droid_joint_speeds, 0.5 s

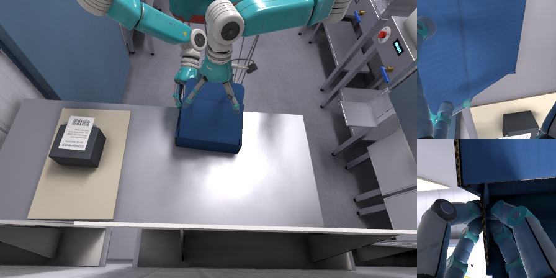R joints 92 34 -112 121 25 -88 92, 481 -125 997, 83 -8 -55, 48 60 64, 4, tips 0 -10 122, 5 0 123, 0 7 120, -9 0 122. L joints 101 16 -78 66 -86 85 111, 502 -39 1108, 13 -2 -99, 75 66 9, 126, tips 0 97 106, 65 0 123, 0 -64 124, -98 0 107. Torso joints 532. Base. Camera 920 -84 1649, -45 6 -89, -3 100 8

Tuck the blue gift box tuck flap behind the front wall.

[0.00, 0.00, 0.00, 0.02, 0.00, -0.01, 0.00, 0.97, 0.000, -0.029, 0.016, 0.059, -0.008, 0.047, 0.000, 0.055, 0.046, -0.063, -0.008, 0.050, -0.03, 0.04, -0.02, 0.11, -0.02, -0.03, 0.07, 0.00, 0.000, 0.000, 0.000, 0.000, 0.000, 0.000, 0.000, 0.000, 0.000, 0.000, 0.000, 0.000, 0.000, 0.000, 0.000, 0.000]
